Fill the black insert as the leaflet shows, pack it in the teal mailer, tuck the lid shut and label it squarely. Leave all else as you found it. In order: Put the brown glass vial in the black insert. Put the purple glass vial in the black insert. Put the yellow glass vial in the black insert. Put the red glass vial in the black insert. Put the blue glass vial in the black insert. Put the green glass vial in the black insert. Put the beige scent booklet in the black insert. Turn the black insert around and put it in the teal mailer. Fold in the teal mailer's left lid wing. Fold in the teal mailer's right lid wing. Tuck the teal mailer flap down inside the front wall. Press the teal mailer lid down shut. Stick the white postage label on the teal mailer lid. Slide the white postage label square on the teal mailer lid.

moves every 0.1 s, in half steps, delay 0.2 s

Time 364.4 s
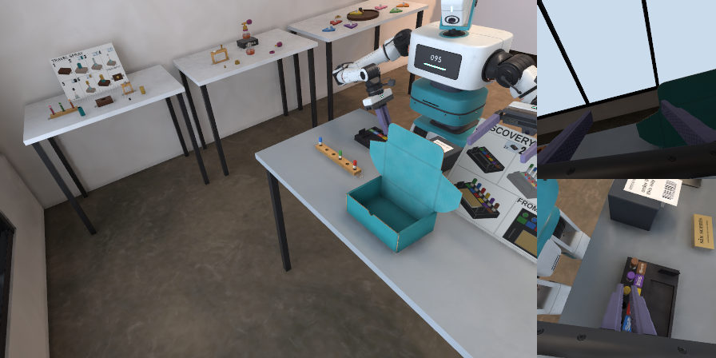C538 R601707573526590464420500441014e566675665 L627641437417523449450512586128e727684489

R500498500
R498486504
R494470506
R486452503
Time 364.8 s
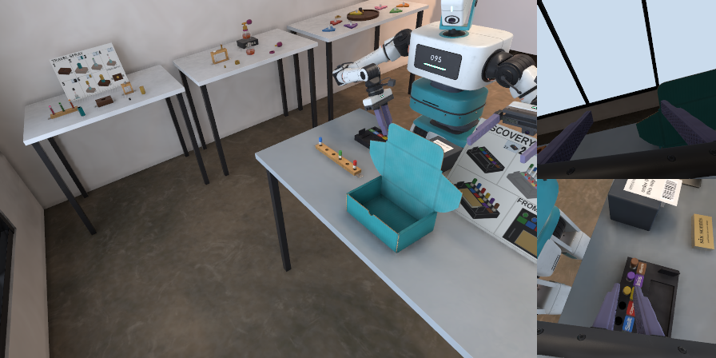C538 R601707573526590464420500441026e566675665 L627641437417523449450512586128e727684489

R474444493
R458452466
R444466437
R436474422500502500500
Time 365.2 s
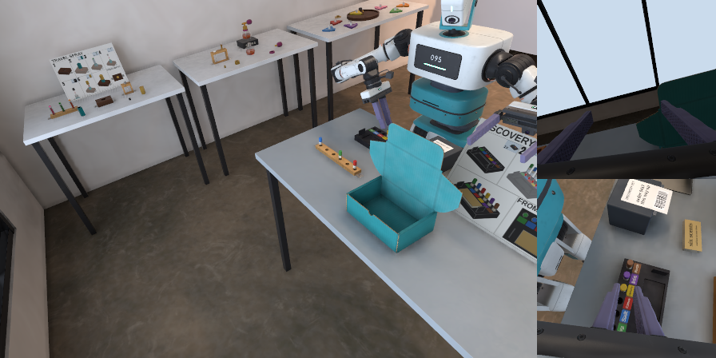C538 R597698573526590464420500441026e564670663 L627641437417523449450512586128e727684489

R434478422
R434484422
R433492420498502500500
R433500420
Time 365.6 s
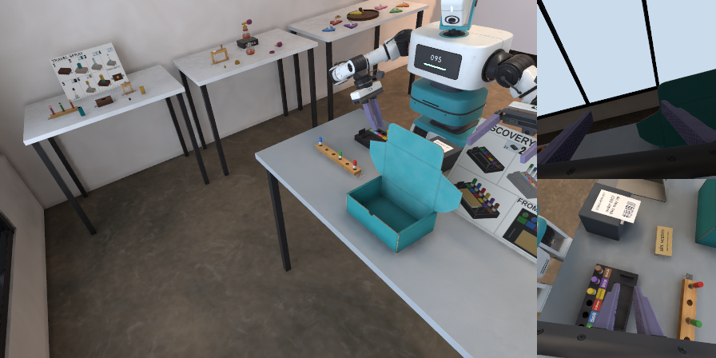C538 R584691558526590465419501441026e560666648 L627641437417523449450512586128e727684489

R433508420498504502500
R433514420
R434520422
R442532433
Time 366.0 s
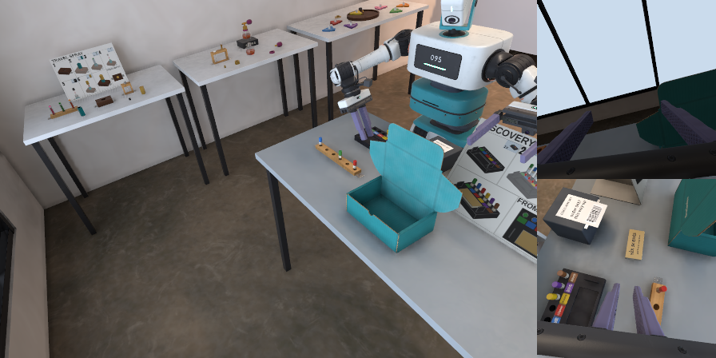C538 R568691538527589464419501442026e560660629 L627641437417523449450512586128e727684489

R455544449
R474552470
R491556489
R498546498500502502500
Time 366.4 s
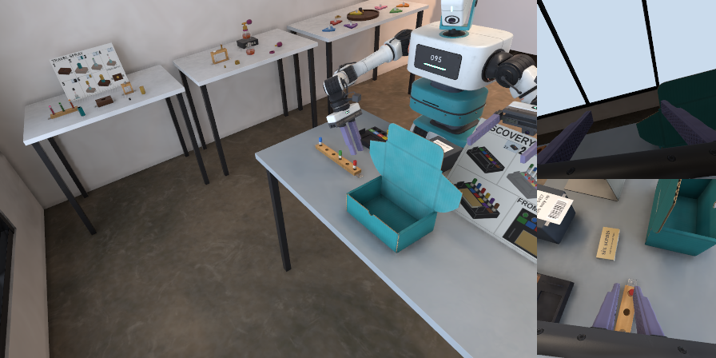C538 R557698525527589464418501442026e563658618 L627641437417523449450512586128e727684489

R498532500
R500516500
hold
hold
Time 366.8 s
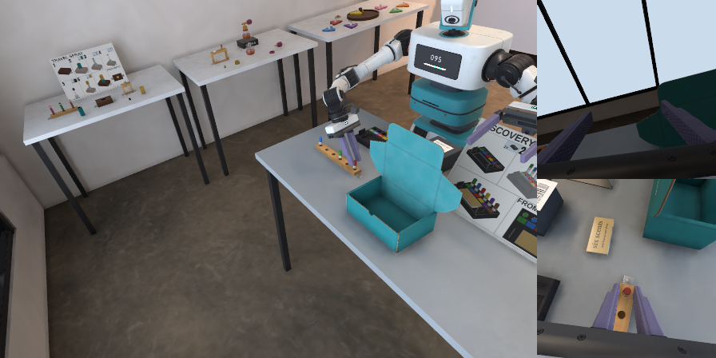C538 R556707524526590464418501443026e564661618 L627641437417523449450512586128e727684489

R500502500500500500474
hold
R500500500
hold
